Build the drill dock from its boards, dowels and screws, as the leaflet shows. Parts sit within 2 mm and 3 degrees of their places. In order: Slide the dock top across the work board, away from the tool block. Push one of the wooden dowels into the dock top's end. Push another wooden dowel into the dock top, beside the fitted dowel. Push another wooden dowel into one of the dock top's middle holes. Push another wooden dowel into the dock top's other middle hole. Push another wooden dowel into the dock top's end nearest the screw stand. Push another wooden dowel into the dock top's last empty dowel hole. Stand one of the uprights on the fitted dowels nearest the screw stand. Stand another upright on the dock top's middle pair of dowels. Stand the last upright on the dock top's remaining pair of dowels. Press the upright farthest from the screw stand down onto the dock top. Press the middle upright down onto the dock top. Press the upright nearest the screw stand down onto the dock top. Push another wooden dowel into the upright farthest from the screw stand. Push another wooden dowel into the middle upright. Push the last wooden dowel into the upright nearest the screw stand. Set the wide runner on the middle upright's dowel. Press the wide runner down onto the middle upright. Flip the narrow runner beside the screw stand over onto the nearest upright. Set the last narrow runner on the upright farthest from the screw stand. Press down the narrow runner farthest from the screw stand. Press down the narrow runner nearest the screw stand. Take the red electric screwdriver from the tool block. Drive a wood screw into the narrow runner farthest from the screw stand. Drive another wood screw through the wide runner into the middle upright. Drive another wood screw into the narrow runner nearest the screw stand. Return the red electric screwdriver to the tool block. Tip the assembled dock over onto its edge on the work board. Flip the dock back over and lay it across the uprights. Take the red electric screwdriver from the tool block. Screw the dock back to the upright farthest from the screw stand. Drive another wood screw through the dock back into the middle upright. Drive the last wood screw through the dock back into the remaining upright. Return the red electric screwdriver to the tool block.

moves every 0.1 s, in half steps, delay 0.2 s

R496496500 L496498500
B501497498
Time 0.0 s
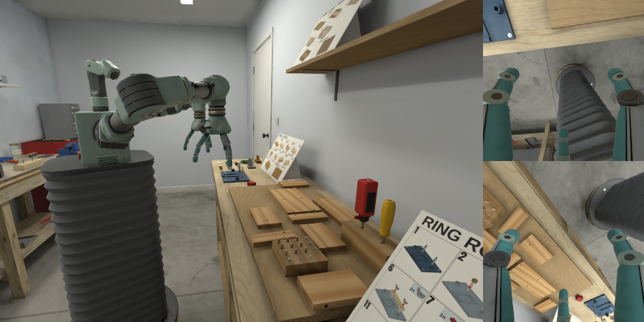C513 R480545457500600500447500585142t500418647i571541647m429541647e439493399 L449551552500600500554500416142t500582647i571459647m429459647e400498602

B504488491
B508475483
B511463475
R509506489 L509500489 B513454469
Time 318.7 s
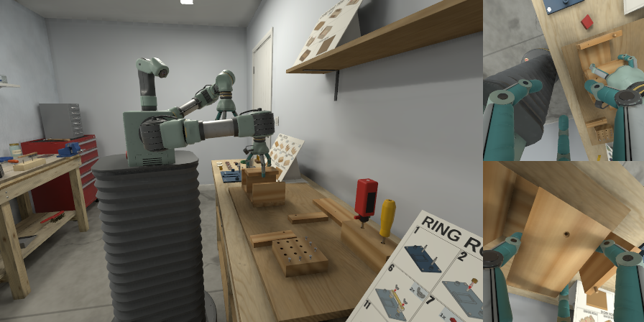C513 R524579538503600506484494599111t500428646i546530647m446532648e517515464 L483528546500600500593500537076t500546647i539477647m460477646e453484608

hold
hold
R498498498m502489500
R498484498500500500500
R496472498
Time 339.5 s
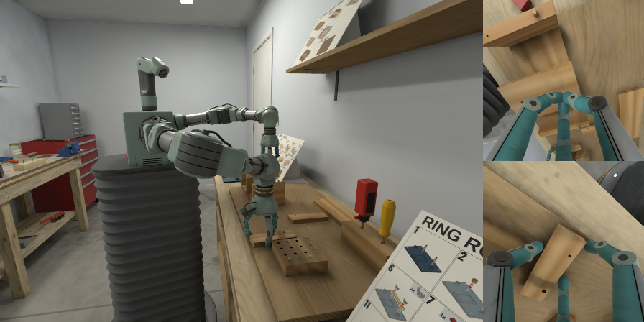C513 R518606430500600500476500597072t500456647i538522647m462522647e476525377 L536570535502600500593498537000t500506645i505496646m494497646e477510577

Rt500501500i495498500m505498500 Li526485501m474485501
Ri495497500m501500500
Ri496496500
Ri496496500 Li501500500m499500500
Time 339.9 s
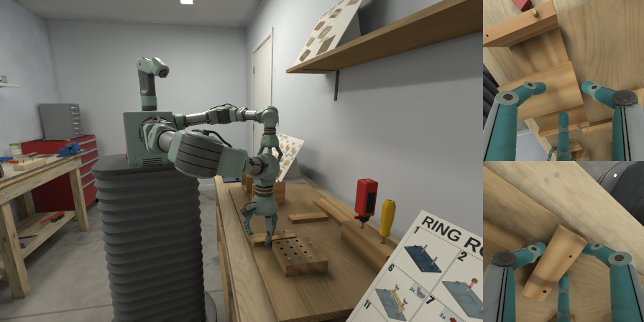C513 R518606429500600500476500597062t500460647i533520647m467520647e476525377 L536570535502600500593498537070t500544647i536478647m463478647e477510577

Ri495496500
Rt500505499i496497499m504497499 Lm501500500
Rt500510498i492494497m510493497 Lt500499500i500501500m501500500
Rt500514497i488492495m514491496 L496496502498502498500
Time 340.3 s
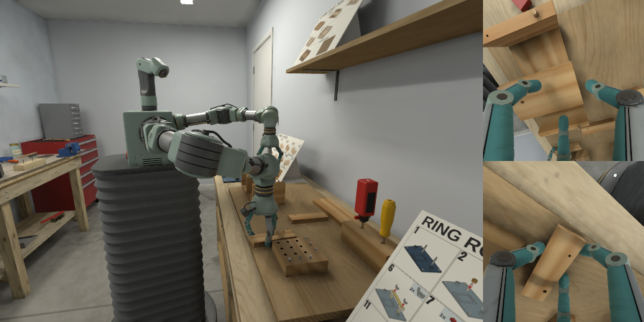C513 R518606430500600500476500597060t500459647i529518647m467520647e476525377 L536570535502600500593498537078t500547646i540476647m459477647e477510577

R496480502t500514496i489491495 L488484505489520489500
R496458506502500500500t500514496i494491496m506492497 L477466512474544476500e471518596
R495440516508500503500t500513497i498490498m501492499 L465450517463566463500
R494434532518500505500i500490499m499492499 L458440521455580455500
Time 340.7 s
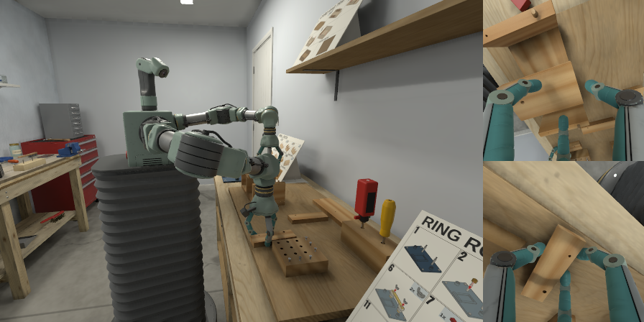C513 R518606429500600500476500597048t500460647i521517645m477518645e476525377 L536570535503600499594498535077t500546646i540477647m460477647e477510578

R492430556535500511500 L456438523456582449500
R492426580553498516500i501489499m499491499 L460438519456580447500
R491422596567498519500 L463442517460574447500
R490420606573498521500 L465446515462570447500
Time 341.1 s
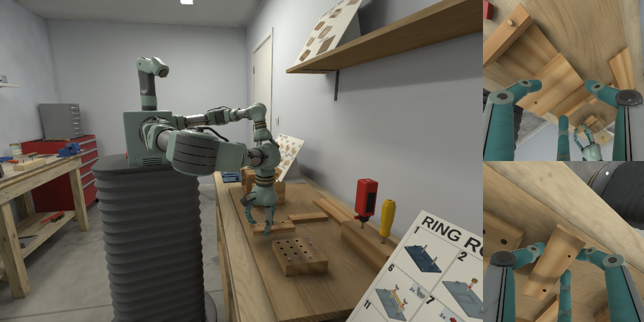C513 R518597434497600508476491597048t500460647i521516645m477517645e474524376 L531562537519594473598480499077t500546646i540477647m460477647e469515601

R488420609574498523500i502489498m498491499 L467450516466562445500
R488420611574498523500 L467452518468558444500
R488420613575498521500m497491499e521498514 L469452518470552440500e463546537
R488420613575500521500e527500518 L469454518472548438500e449570540
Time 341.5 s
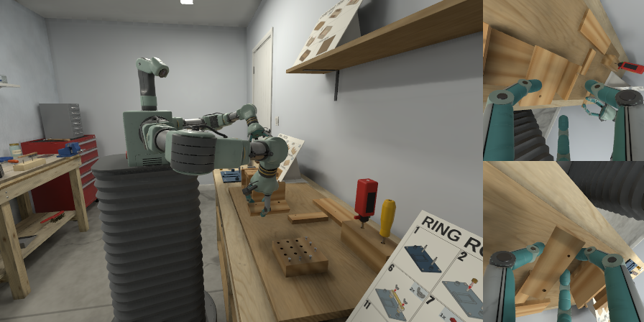C513 R517584451487589544478454586048t500459647i521515645m477516645e474523376 L526553539527578444581450470077t500546646i540477647m460477647e458525616

R488420613575500521500 L469452514471546432500
R488424615576500524500 L467456512469546428500
R488424615576500524500 L476462498471542434500
R487424617576500524500 L485474483476534446500
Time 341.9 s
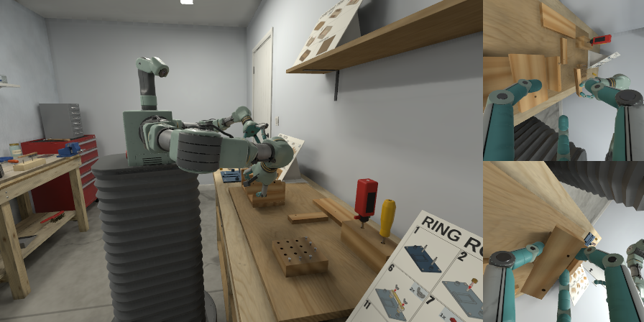C513 R515571470477562575484422560048t500458647i521515644m477515645e477523378 L522545541532558425549422461077t500546646i540477647m460477647e449535624

R488424615574500523500t500515496i503490499m497492499 L498490468485522465500
R487426617574498523500 L505502460
R485426617574498523500 L506506466
R485428617575500521500
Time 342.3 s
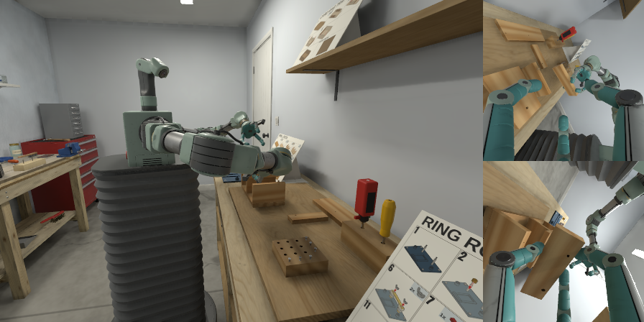C513 R513558489471523593495403523048t500458647i521515644m476515645e484527383 L519540539530536412514407467077t500546646i540477647m460477647e446546624

R486434603567502521500
R488446585553502516500
R490464555535500511500
hold
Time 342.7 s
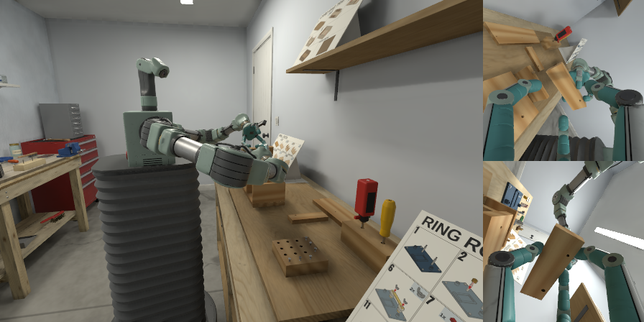C513 R512546507470482593506402483048t500458647i521514644m476514644e494538394 L521541535529534411511406468077t500546646i540477647m460477647e448548622

R495492510508500503500
hold
hold
hold
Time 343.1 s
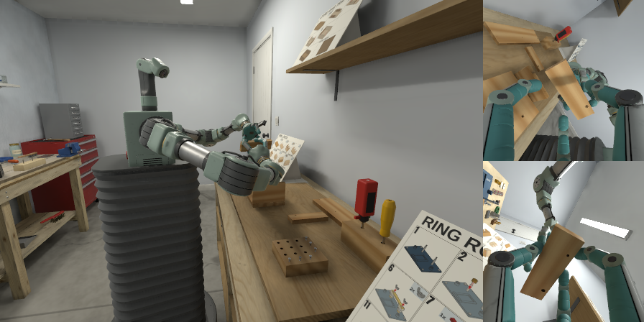C513 R511541514471466589510406468048t500458647i521514644m476515644e497544400 L520541535529534410511406468077t500546646i540477647m460477647e448548622

hold
hold
L498498502
R498496500
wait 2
L503506488504496498500
L510514475508494499500
L515518465
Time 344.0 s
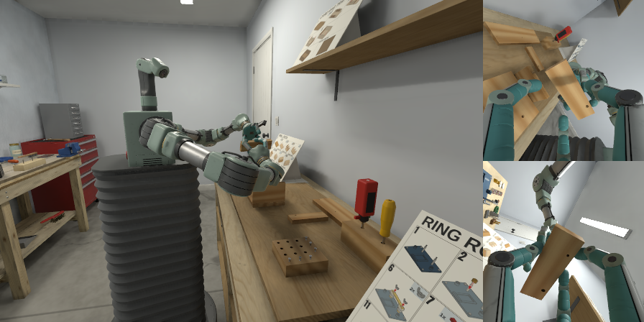C513 R512541514471466589511406467048t500458647i521514644m476515644e497544400 L521541535529534410511406468077t500546646i540477647m460477647e448548622

L515516463
L513514463
L510512467
L506508476
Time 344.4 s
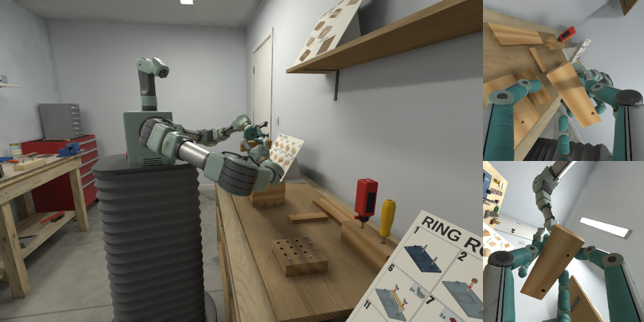C513 R512541514471466589511406467048t500458647i522514644m476515644e497544400 L523544530531537412511407465077t500546646i540477647m460477647e451548619

hold
hold
hold
hold
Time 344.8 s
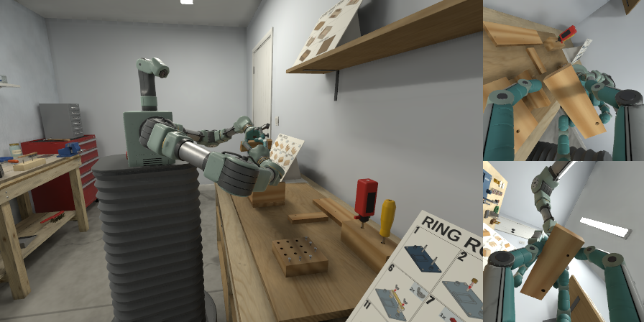C513 R512541514471466589511406467048t500458647i521514644m476515644e497544400 L525546526531537412511407465077t500546646i540477647m460477647e453549616

Lt500495500i496502500m504503500
hold
Lt500495500i496503500m504502500
Lt500501500i496503500m505502500
Ri494495498m506496498 Li496503500m505502500
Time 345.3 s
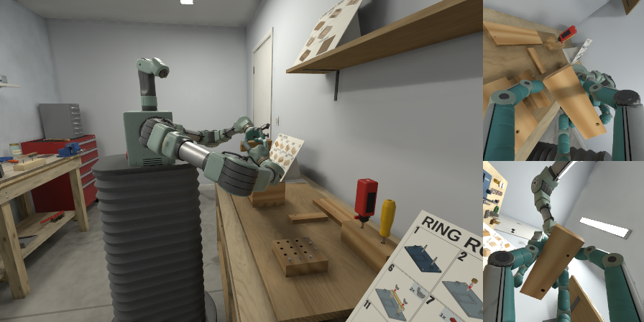C513 R512541514471466589511406468048t500457647i521514644m476514644e497544400 L525546526532537413511407465070t500543646i537478647m463479647e453549616

Li495502500m504503500
Li495502500m504503500
Rt500514497i496492497m505494498 Li495502500m504503500
Li496503500m505502500
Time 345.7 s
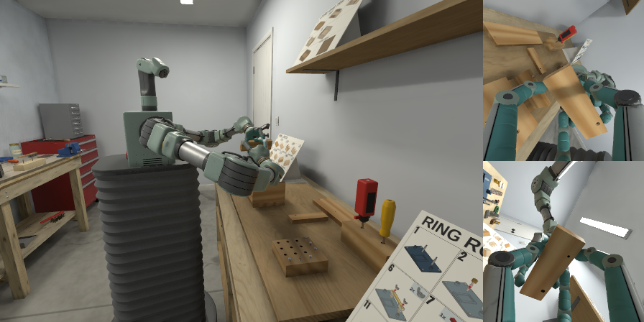C513 R512541514471466589511406468047t500459646i520516644m478516644e497544400 L525546526532537413511407465063t500544646i533481647m467481647e453549616

Li496503500m505502500
Li496503500m505503500
Ri497491498m503493498 Li495503500m504503500
Li495503500m500501500
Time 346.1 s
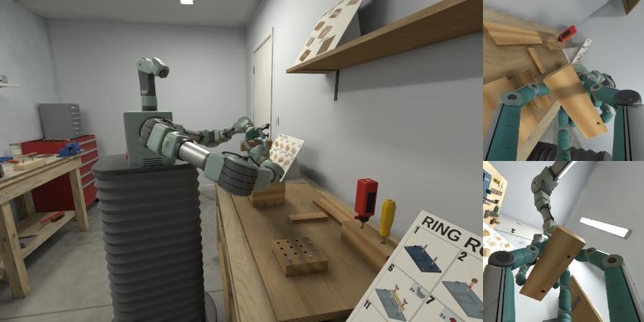C513 R512541514471466589511406467046t500459646i519516644m478516644e497544400 L525546526532537413511407465056t500544646i528484647m473484647e453549616

Li495503500
R496498502 Li495504499
Li495504499
Ri496493498m504494498 Li499502499m501501499
Lt500495500i495505498m507504498
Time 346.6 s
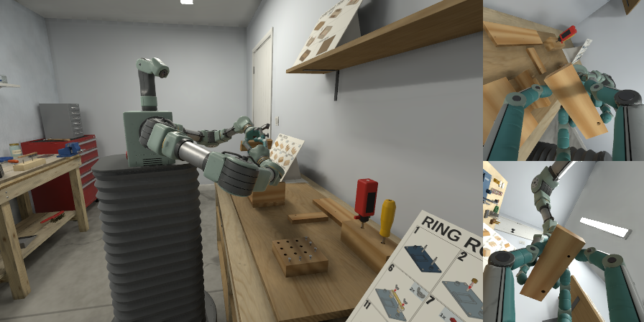C513 R512541514471466589510406467046t500459646i520516644m479516644e497544400 L525546526532537413511407465052t500545646i523486647m474485647e453549616

Lt500490499i490508496m512507496
Lt500487498i486510494m513509495
Li489509494m508508496
Lt500485497i492510495m505508497
Lt500486497i496510497m504508498
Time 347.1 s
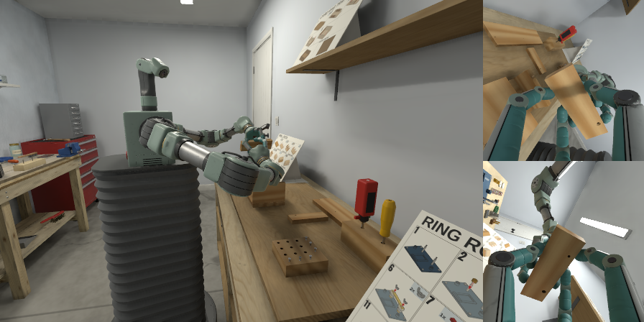C513 R512541514471466589510406467046t500459646i520516644m479517644e497544400 L525546526532537413511407465043t500544647i517487646m482486645e453549616

Li497511497m503509498
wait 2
Rt500507499i498496499m501496499 Li497512496m502510497
Rt500499500i499500500m500499500
Rt500499500i501501500m499501500 Li498512497m501510498
Rt500498500i503501500m497501500
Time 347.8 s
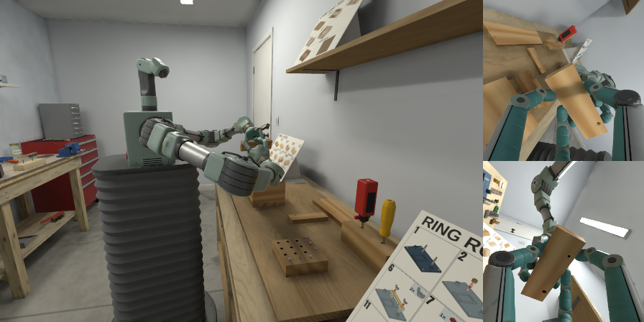C513 R512541514471466589510406467046t500459646i520516644m479517644e497545400 L525546526532537412511407465041t500544647i515488645m482487645e453549616

Rt500497500i504502500m496501500
Rt500492500i513505501m487505501 Li499511497m500510498
Rt500487500i521509502m476509502
Rt500492500i519507502m478508502
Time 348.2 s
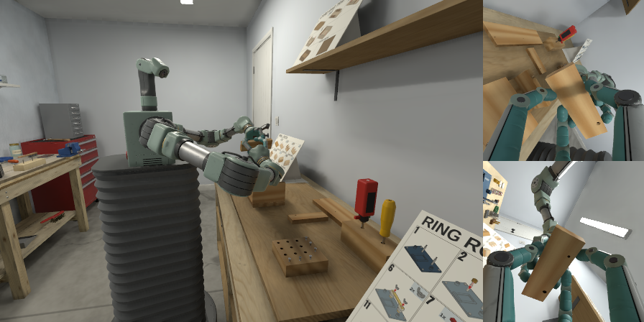C513 R512541514471466589510406467052t500456647i522518644m477519644e497544400 L525546526532537413511407465041t500545647i515489645m482488645e453549616

Rt500498500m488504501
Rt500502500i506501500m497501500
R501502488
R509510465
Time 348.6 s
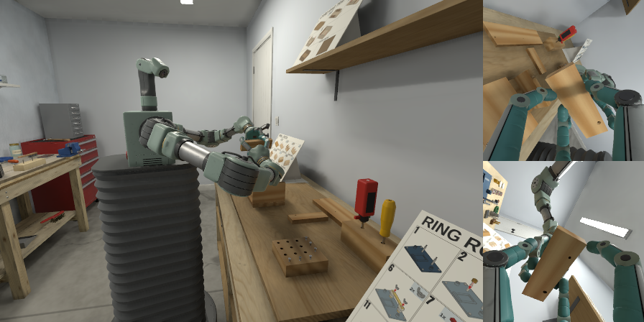C513 R512541514471466589511406467088t500446647i542526647m455527646e497544400 L525546526532537413511407465041t500545647i515489645m482488645e453549616

R516518443498500500500
R517522431494500498500e480484470
R511516429482500493500e477464462
R501504432463500487500
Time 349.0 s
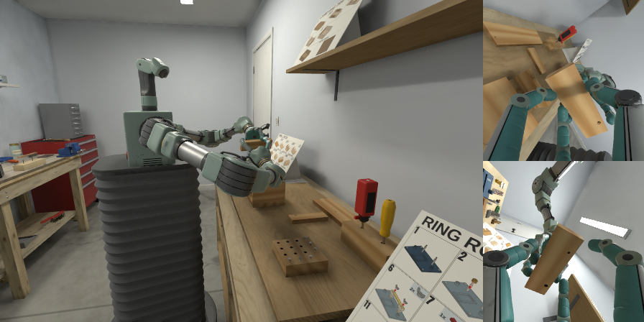C513 R513542510471466589510406468088t500448647i544526646m455526646e496544398 L525546526532537413511407465041t500545647i515489645m482488645e453549616

R491492435441498480500 L498502498506500500500
R480480438422498472500 L503508492518500505500
R474474440412500470500 L511518483535504511500
R474472442406500467500 L522532470555506518500
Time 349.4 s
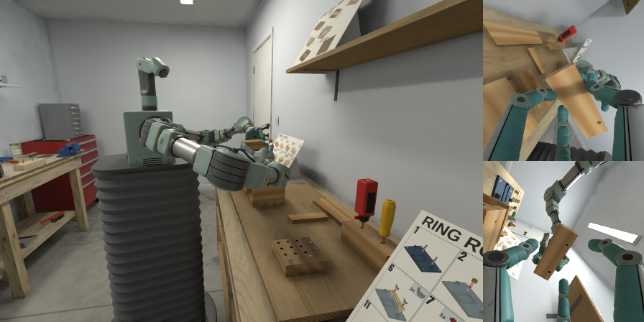C513 R514545498469482594506402483088t500448647i545526646m455526646e490536389 L525546525532537413511407464041t500545647i515489645m482488645e453549616

R474474442404502467500 L531542460570508523500
R476474444404502467500 L537548455580510526500
R476476446404502465500 L539552455586510528500
R476476448402502465500 L537552455586510528500
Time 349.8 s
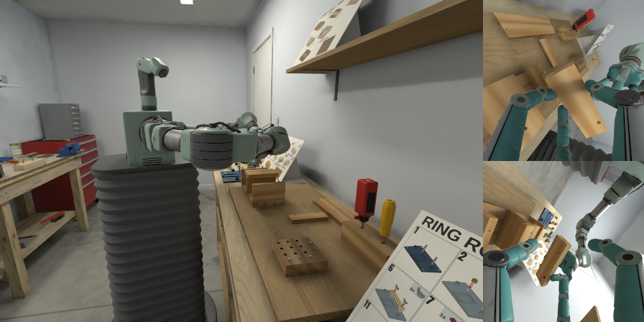C513 R509543489469534589489406532088t500448647i545526646m455527646e483521382 L528551521525560424516420443041t500545647i515489645m482488645e462536611

R476476450404502465500e533406547 L535552456584508526500
R475476452408502467500 L531550460578508524500
R473476454410502469500 L527550464571506521500
R471478456410500469500 L520552471555506516500
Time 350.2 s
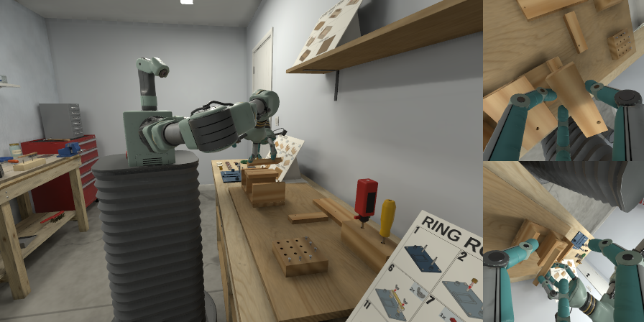C513 R506541479480578559475438574088t500448647i545526646m455527646e484510385 L534562515510591459521458412041t500545647i515489645m482489645e475515586

R471480460416500472500 L511550481537504509500
R478486472439500480500 L505536490520502503500
hold
hold
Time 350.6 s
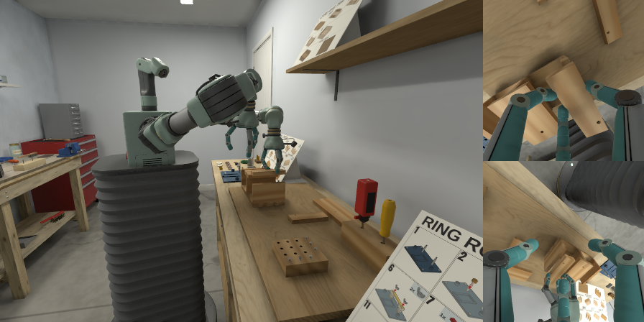C513 R503538470495599515470484594088t500448647i545526646m455527646e489493395 L538571510499600491520492402041t500545647i515489645m482489645e480510556

hold
R496498500498498500500
hold
R496496502
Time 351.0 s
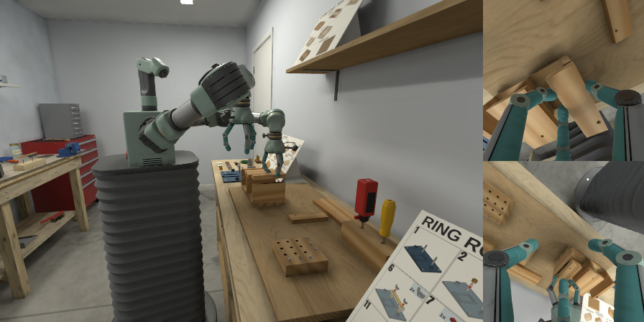C513 R502538468500600500470500595088t500448647i545526646m455527646e490488399 L538573510499600495520495402041t500545647i515489645m482489645e480511552

hold
hold
hold
hold
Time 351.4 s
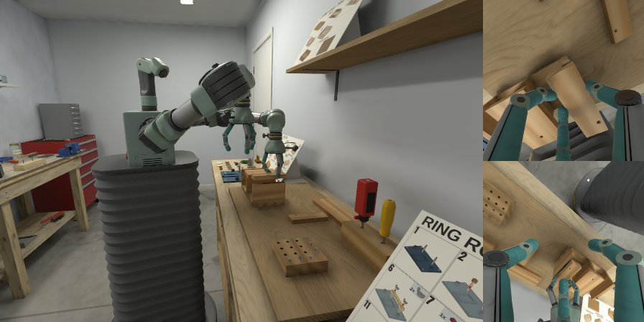C513 R501538468500600500469500595088t500448647i545526646m455527646e491487400 L538573510499600495520495402041t500545647i515489645m482489645e480511552

L492496501
hold
hold
hold
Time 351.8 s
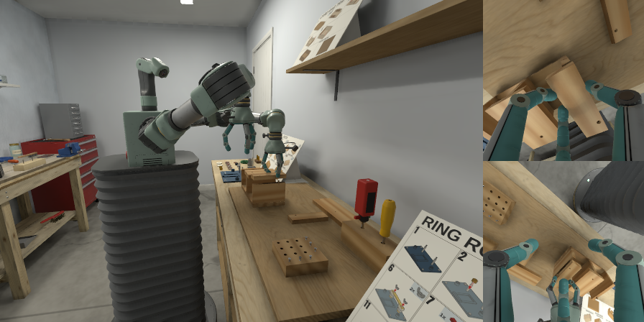C513 R501538468500600500469500595088t500448647i545526646m455527646e490487400 L538573510499600495520495402041t500545647i515489645m482489645e480511552

hold
hold
L494506504498500500500
L492514505498500502500
L492520505
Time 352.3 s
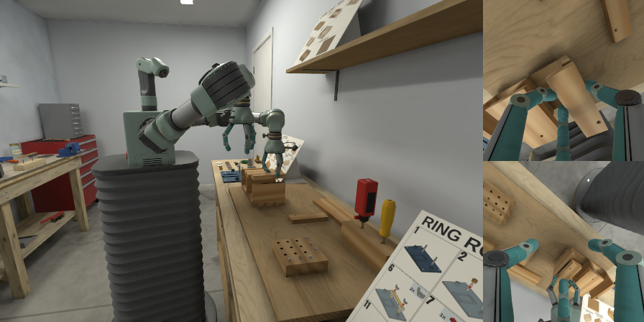C513 R501538468500600500469500595088t500448647i545526646m455527646e490487400 L538573510499600495520495402041t500545647i515489645m482489645e480511552

L494522506
L494524504498500500500
L494524502
L494520502i500509499
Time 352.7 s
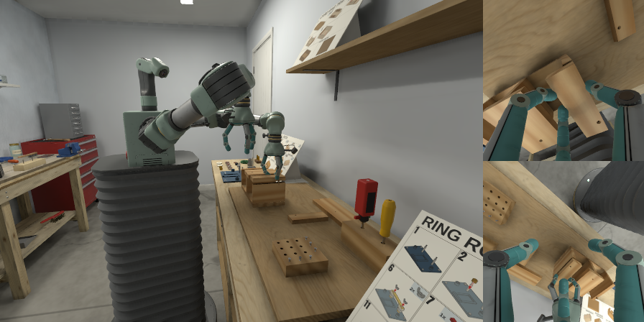C513 R501538468500600500469500595088t500448647i545526646m455527646e490487400 L538577510498600494520495402041t500546647i515489645m482489645e480513554

hold
hold
hold
Lm499508499
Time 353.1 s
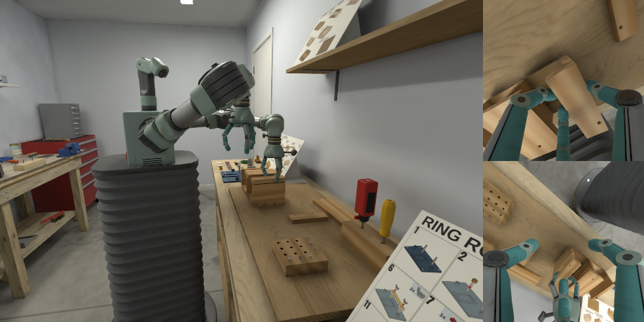C513 R501537468500600500469500595088t500448647i545526646m455527646e491487400 L538579510498600493520494402041t500546647i515490645m482489644e480515554

hold
R506504502t500505500i496497500m504497500 Lt500492499i500504499m500504500
R522518504500502500500 Lt500499500i499500500m501500500
R546538503t500505500i496498500m504497500 Lt500501500i501499500m499499500
R572558505500504500500t500505500i494497500m506496500 Lt500502500i503499500m497499500
R592574505500506500500t500514498i482490497m518490497 Lt500503500i505499500m496499500
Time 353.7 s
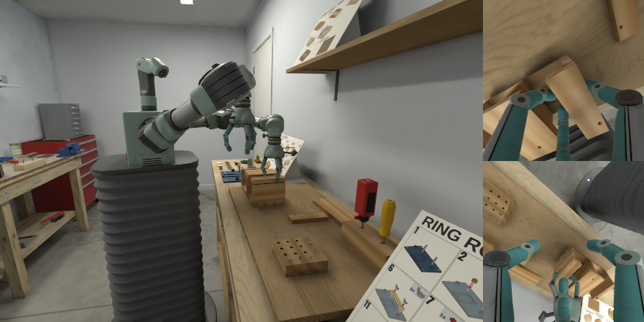C513 R502538468500600500469500595082t500451647i542524646m457525646e491488400 L538579510498600493520494402042t500547647i515489645m482489644e480515554

R602582505500506498500t500500499i500501500m501500500 Lt500508500i513494501m487494501
R606586506500506498500t500496500i505503501e534536527 Lt500508500i523488502m480489502
R606586506500506498500 Lt500504500
R606586506500506498500i504502500 Lt500498500i513494501
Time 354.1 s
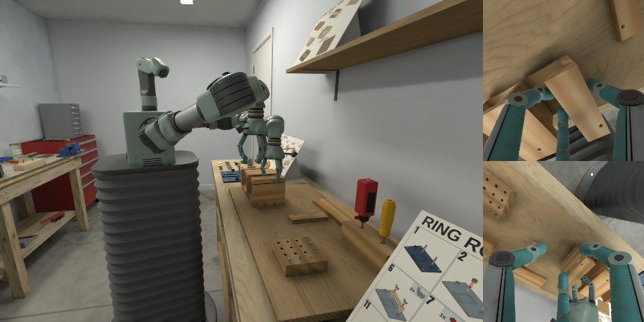C513 R516549468499600500472500596059t500461646i531518645m469518645e495493402 L538580510498600493520494402052t500552647i520487645m477486645e480516554

R606586506500506498500m498501500 Lt500495500i505498500
R606586506500506498500 L496486504t500493500m498499500
R606586506500506498500 L496468504t500493500
R608586506500506498500 L496450504
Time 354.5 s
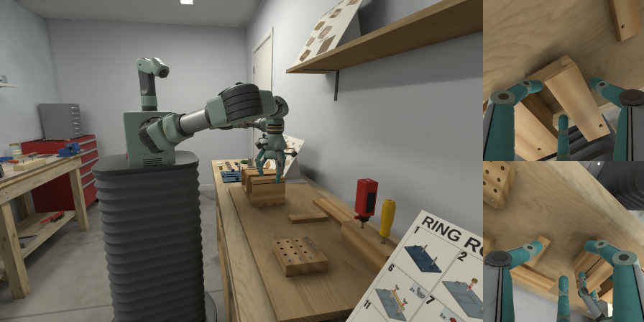C513 R533563469499600500475500597075t500454646i540523647m461523646e501499407 L538580510498600493520494402080t500554647i539477647m461477646e480515554

R608584506500506498500 L496440506
R606584506500506498500 L494448506498500500500
R606584508500506496500 L494464504
R596578507500506496500
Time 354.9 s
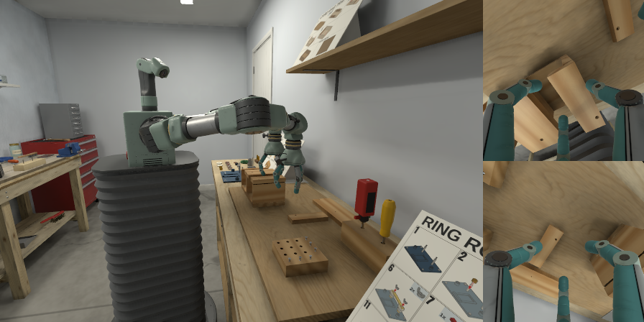C513 R551578469499600500478500598076t500454646i540523646m460523646e508507415 L538574510498600494520494402077t500547647i540477647m460477646e480512554

R580564506
R554542504502504498500
R528520504
hold
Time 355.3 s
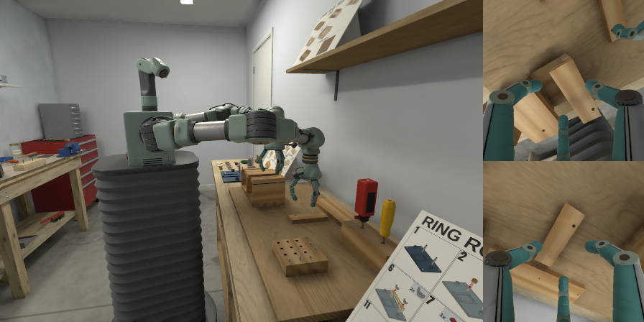C513 R567591469499600500481500598076t500454646i540523646m460523646e514516427 L538570511498600493520493402077t500547647i540477647m460477646e480509555

R500498502
hold
hold
hold
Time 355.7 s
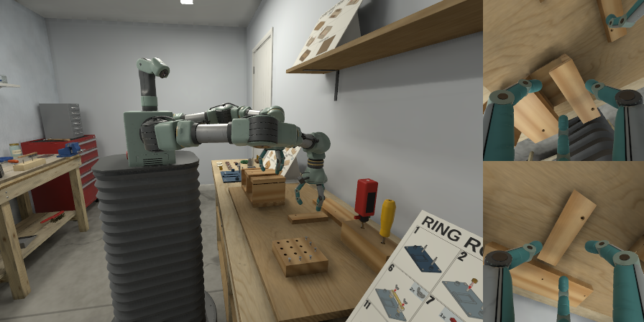C513 R571594470499600501482499598076t500454646i540523646m460523646e515518430 L538570511498600493520493402077t500547647i540477647m460477646e480509555

hold
L496498502
L496500502
hold
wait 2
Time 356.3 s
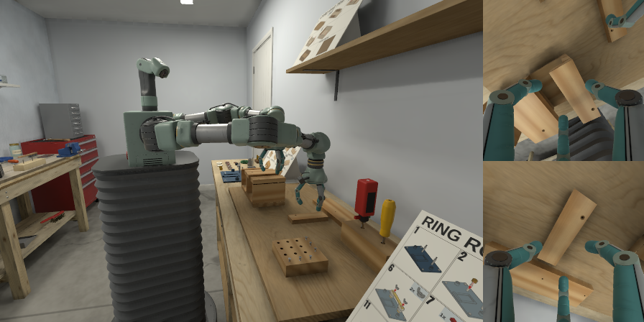C513 R572594470500600501482499598076t500454646i540523646m460523646e515518430 L538570511498600493520493402077t500547647i540477647m460477646e480509554

hold
R496516498498500500500
R496536494
R496550494
R496550496
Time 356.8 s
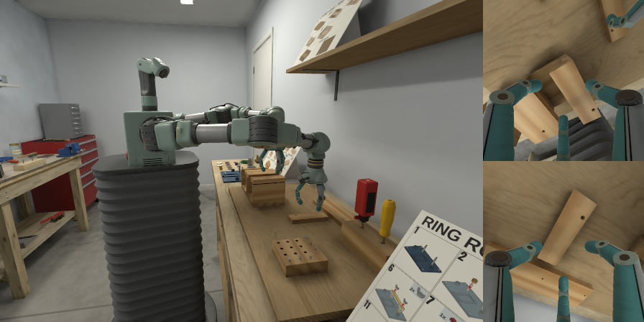C513 R572594470500600501482499598076t500454646i540523646m460523646e515518430 L538570511498600493520493402077t500547647i540477647m460477646e480509554

R496544498
R496536500
R496524500 L494496504
hold
